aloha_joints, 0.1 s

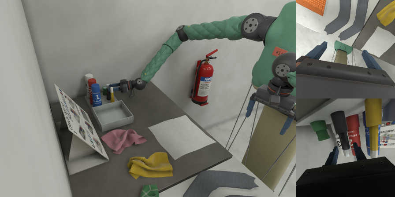R joints 16 75 -51 93 -42 -46 128, 743 -759 100, 90 -42 -14, 43 90 0, 46. L joints 80 54 -75 138 -89 99 -86, 519 167 384, 0 0 -100, 18 -98 0, 110. Torso joints 856. Base. Camera 1175 443 838, -44 -71 -55, -86 51 3
[1.403, 0.934, -1.311, 2.405, -1.554, 1.727, -1.506, 1.00, 0.286, 1.306, -0.890, 1.616, -0.730, -0.806, 2.239, 0.42, 0.856, 0.000, 0.000, 0.000]

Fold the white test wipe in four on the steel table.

[1.403, 0.935, -1.311, 2.406, -1.554, 1.727, -1.506, 1.00, 0.240, 1.352, -0.892, 1.695, -0.721, -0.858, 2.250, 0.42, 0.856, 0.000, 0.000, 0.000]
